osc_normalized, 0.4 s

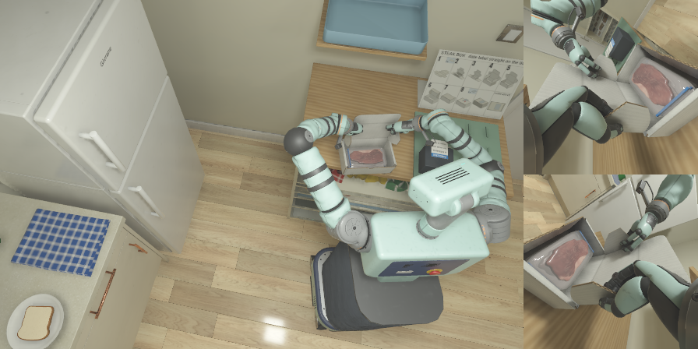R 516 -73 1042, 35 0 -94, 14 99 5, 4, tips 12 27 103, 19 36 101, 4 51 102. L 515 108 1041, 34 0 -94, -14 99 -5, 4, tips 12 -26 103, 16 -36 101, 4 -50 102. Base. Camera -258 495 2250, 44 0 -90, -3 -100 -1

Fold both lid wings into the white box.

[-0.075, 0.047, -0.050, 0.052, -0.257, -0.122, 1.00, 0.003, 0.031, -0.012, -0.006, -0.044, -0.021, 0.000, -0.023, -0.002, -0.075, -0.049, -0.043, -0.054, -0.256, 0.120, 1.00, -0.001, -0.032, -0.015, -0.009, 0.041, -0.019, 0.000, 0.021, -0.003, 0.000, 0.000, 0.000]
